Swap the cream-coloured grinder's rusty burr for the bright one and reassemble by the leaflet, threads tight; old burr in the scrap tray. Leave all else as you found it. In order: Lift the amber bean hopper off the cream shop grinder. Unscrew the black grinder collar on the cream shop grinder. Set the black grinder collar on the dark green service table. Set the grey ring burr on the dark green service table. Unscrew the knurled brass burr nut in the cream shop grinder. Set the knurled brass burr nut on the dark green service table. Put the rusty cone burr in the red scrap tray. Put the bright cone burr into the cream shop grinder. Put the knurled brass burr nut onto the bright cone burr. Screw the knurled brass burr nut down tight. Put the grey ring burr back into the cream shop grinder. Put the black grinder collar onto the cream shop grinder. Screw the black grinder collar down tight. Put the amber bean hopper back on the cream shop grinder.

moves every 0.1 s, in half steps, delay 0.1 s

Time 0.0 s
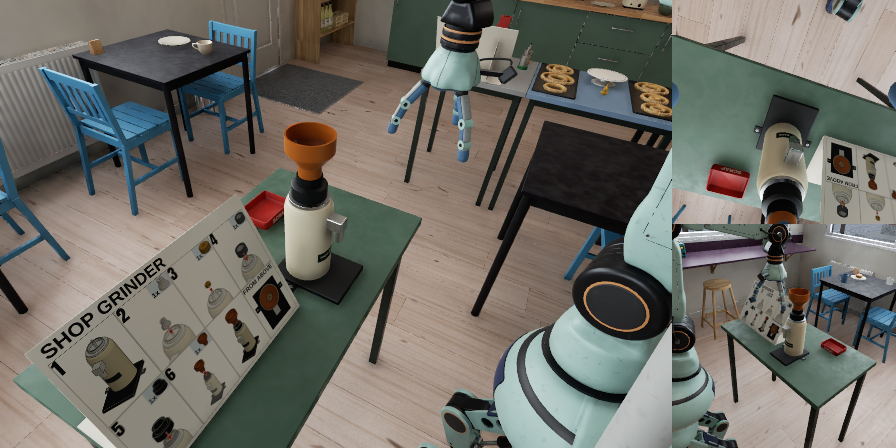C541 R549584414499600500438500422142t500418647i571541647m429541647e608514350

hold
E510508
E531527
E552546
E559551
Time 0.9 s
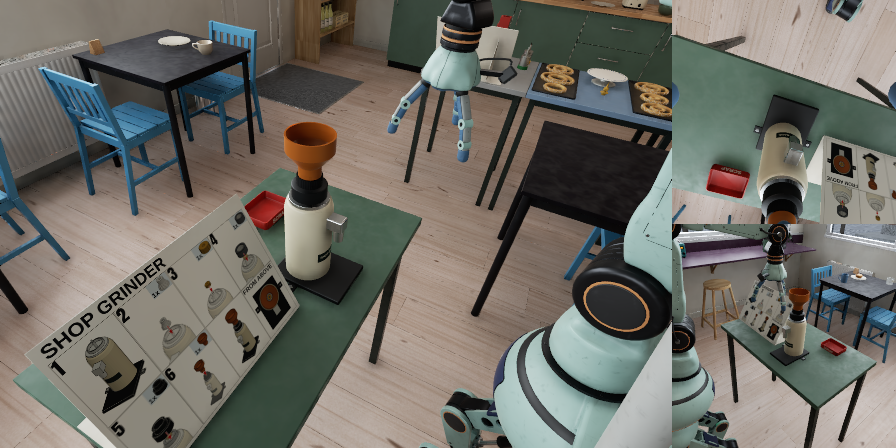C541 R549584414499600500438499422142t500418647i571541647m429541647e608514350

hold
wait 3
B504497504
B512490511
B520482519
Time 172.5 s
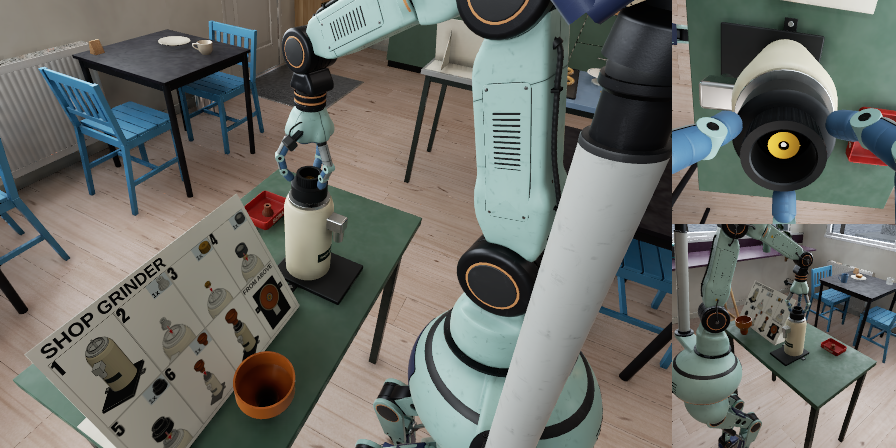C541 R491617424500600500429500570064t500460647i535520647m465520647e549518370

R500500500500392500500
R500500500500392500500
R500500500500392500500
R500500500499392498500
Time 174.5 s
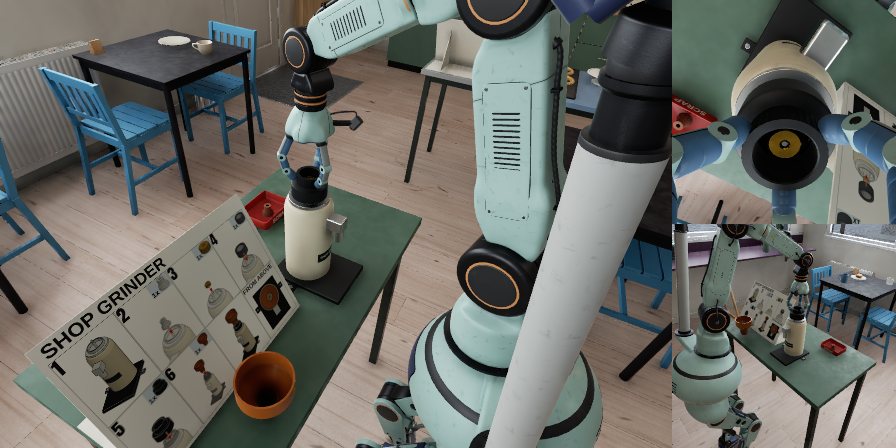C541 R491617424500600500456500410050t500468647i529517647m472516647e549518371

R500500500500588500500t500535481i456476469m543475468
R499498498500606500500t500534482i457477470m542475470
R499498498500612500500
R499498498503614500500t500533482
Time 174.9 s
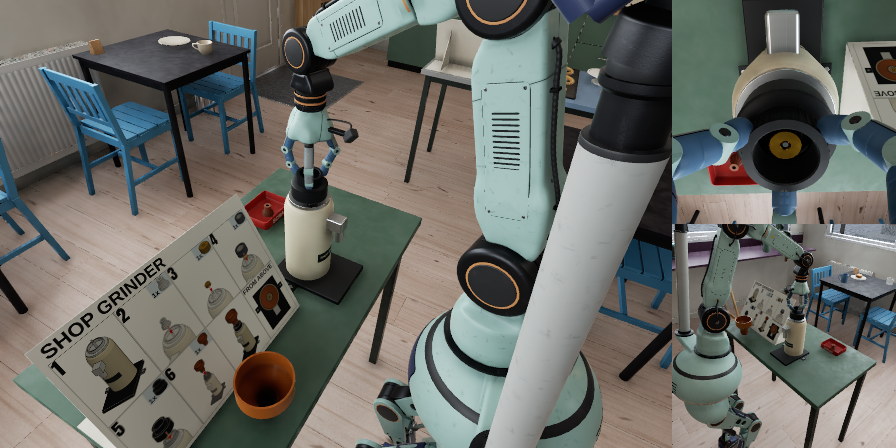C541 R491617424500600500409500459048t500469646i529516646m473516646e548518371

R499498498503614500500
R499498498500616500500
R499498498500616500500t500535481i456477469m544475468
R497498500500616500500t500537480i455476467m545475466
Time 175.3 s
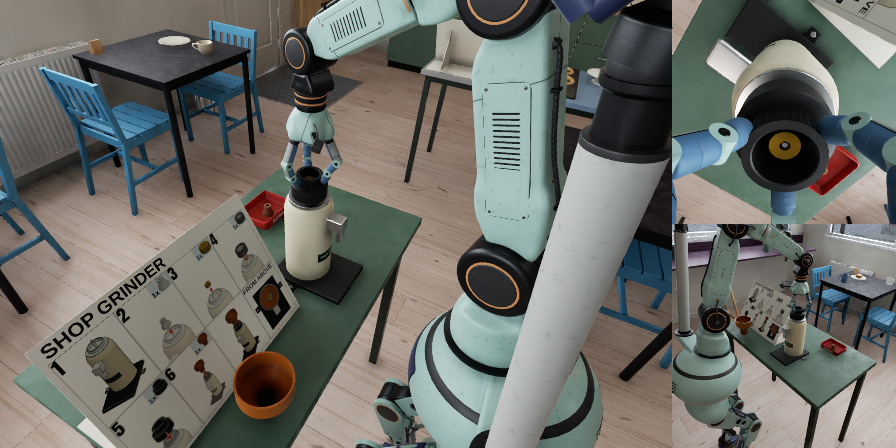C541 R491617424500600500410500543048t500469646i529516646m472515646e548518371

R497498500500614500500t500537479i454475466m546474464
R498498501502616499500
R498498501502614499500m545475465
R498498501503614500500t500536480i455476467
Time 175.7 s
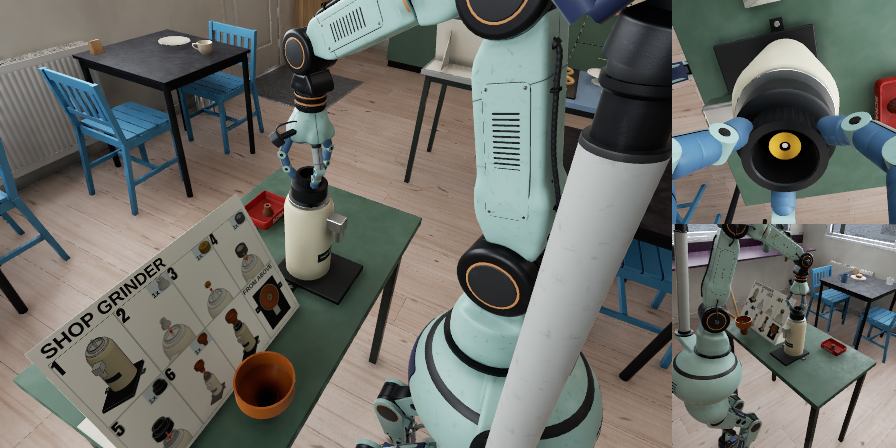C541 R491617424500600500475500597048t500469646i528516646m472515646e548518371

R498498501501614502500
R498498501500614500500
R498498501502614499500t500536480i454475466m546474464
R498498501502616499500
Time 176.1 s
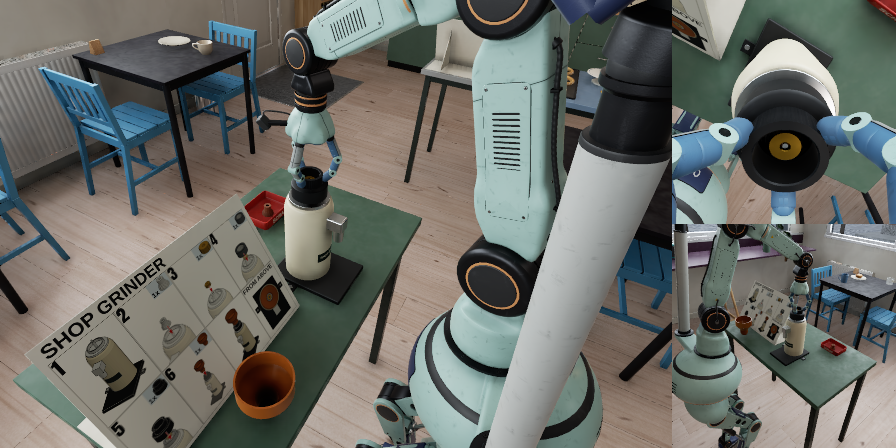C541 R491618424500600500557500582048t500469646i528516646m472516646e548518371

R500498503500616500500
R501498502500614500500
R501498502502614499500
R501498502502612499500
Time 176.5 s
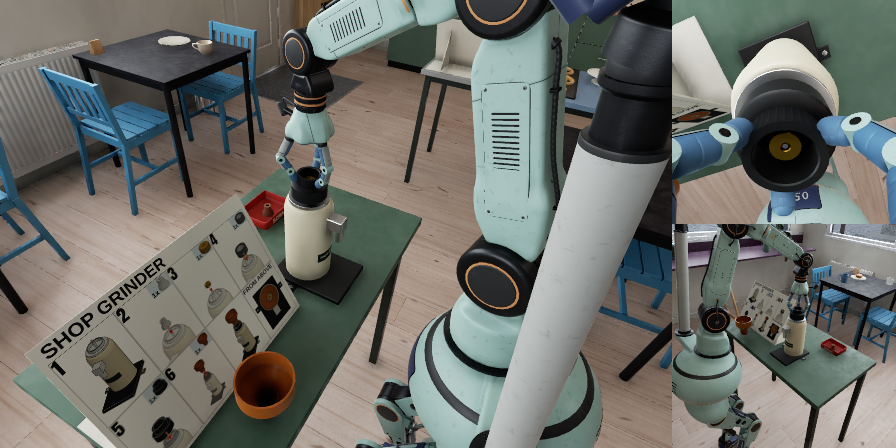C541 R491618424500600500599500510048t500469646i528517646m472516646e548518371

R501498502502596499500
R500498500500572500500
R500498500500538500500
R502496499500512500500
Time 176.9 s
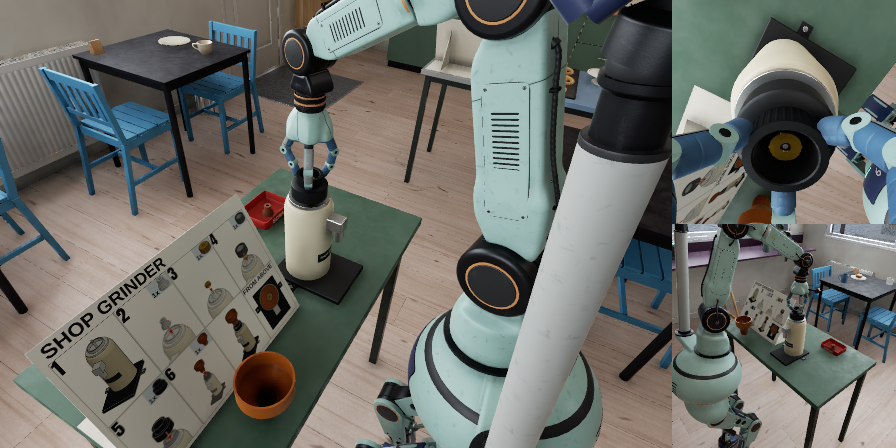C541 R491618424500600500586500449048t500469646i528517646m472516646e548518371

hold
hold
R500498500502496499500t500520492i473486488m527485487
R500498500502490499500t500500501i499500500m501500500
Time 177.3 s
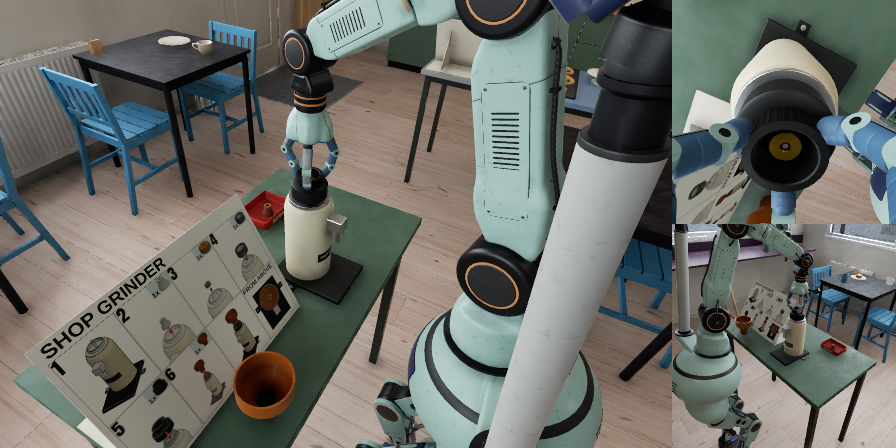C541 R491618424500600500585500448048t500469646i528517646m472516646e548518371

R502498499500472500500t500498500i502500500m499501500
R502498499498448501500t500496500i503501500m498502500
R500500500498420501500t500494500i505502500m495504500
R501500502500398500500t500494500i505502500m495504500
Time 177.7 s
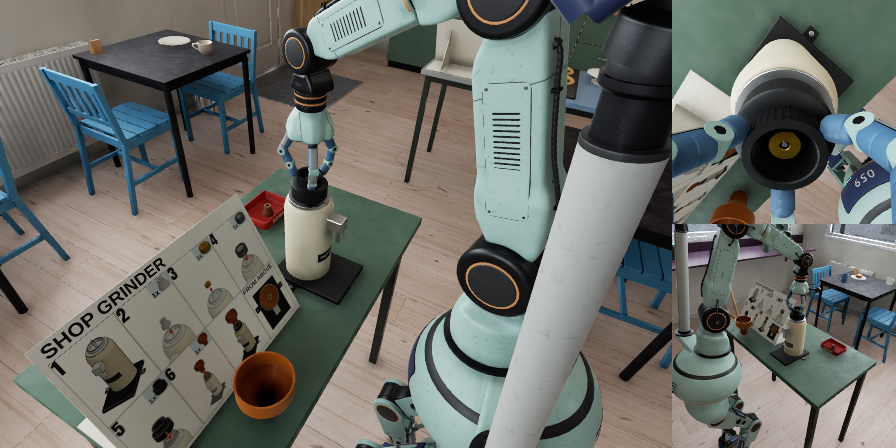C541 R491617424500600500597500475055t500465646i531518646m469517647e549518370

R500500500500388500500i503501500m496502500
R500500500500388500500m499501500
R500500500499386498500
R500500500499388498500
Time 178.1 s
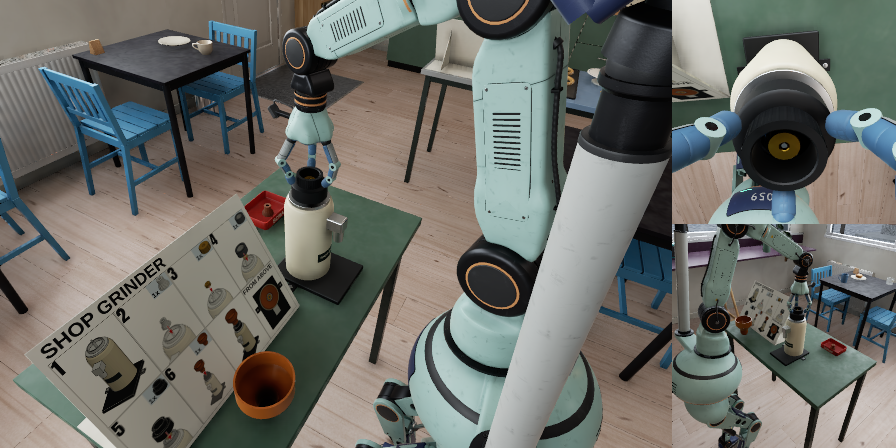C541 R491617424500600500584500555064t500460646i535520646m465520647e549518370

R500500500498388501500
R500500500498386501500
R500500500500388500500
R500500500499388498500
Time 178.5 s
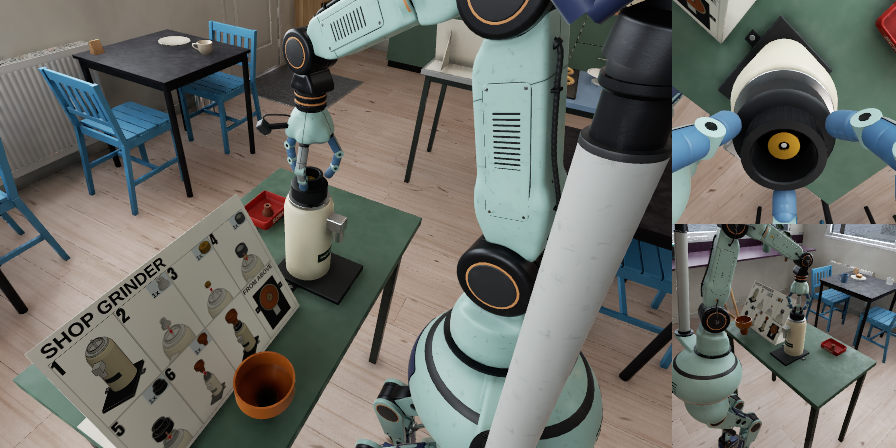C541 R491617424500600500513500599064t500460646i535520646m465520647e549518370

R500500500499388498500
R500500500498388501500
R500500500498386501500
R500500500500386500500
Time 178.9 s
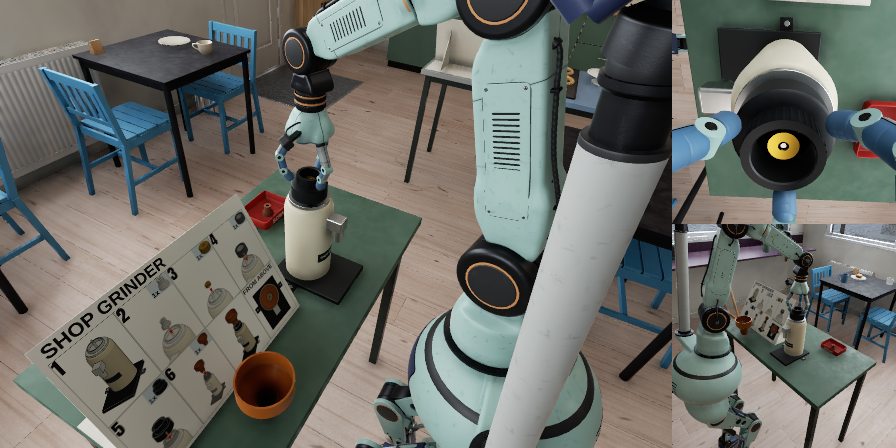C541 R491617424500600500434500575064t500460646i535520646m465520647e549518371

R500500500499386498500
R500500500499388498500
R500500500500388500500
R500500500498388501500
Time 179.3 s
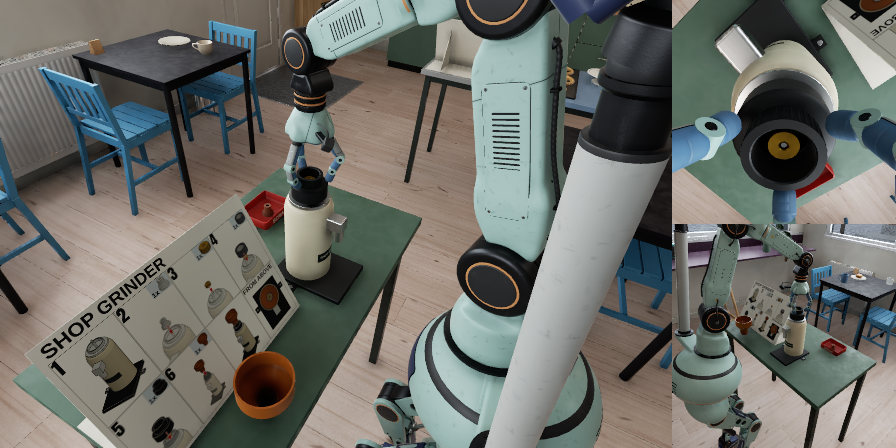C541 R491617424500600500400500499064t500460646i535520646m465520647e548518371

R500500500499388498500
R500500500500386500500
R500500500500388500500
R500500500500388500500
